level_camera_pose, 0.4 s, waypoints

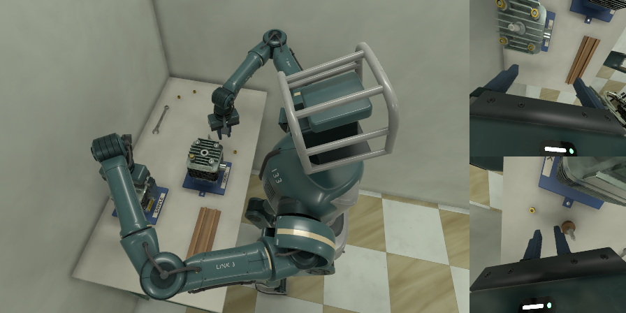R -33 910 692, 0 100 0, -94 1 -34, 25. L -279 739 362, 0 100 0, 98 1 -21, 110. Base. Camera 1016, 1 84 54, 100 -1 0
R492728423500600500406501466025 L430685341500600500598501479110 B500500500

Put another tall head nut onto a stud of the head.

R494739426500600501433501426025
